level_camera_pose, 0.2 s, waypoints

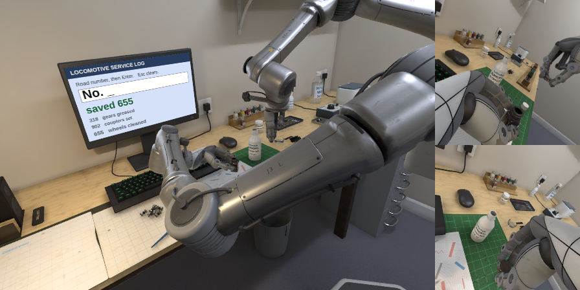R 160 333 731, -1 100 -1, 25 1 97, 17, tips 15 30 134, 26 62 135, 7 63 135, -11 47 61. L 21 405 674, 88 42 -22, -24 0 -97, 18, tips 16 -33 134, 26 -67 135, 7 -68 135, -11 -47 60. Camera 505, -3 44 90, 100 8 0
R540583433499600499525501597017t500500500i500500500m500500500r500500500 L505601419588542478476500403018t500500500i500500500m500500500r500500500

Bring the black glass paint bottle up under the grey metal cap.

R540584433500600500525500597002t498512497i499496499m500494498 L517600425582542462458500409004t504468487i497516494m499515494r500501500
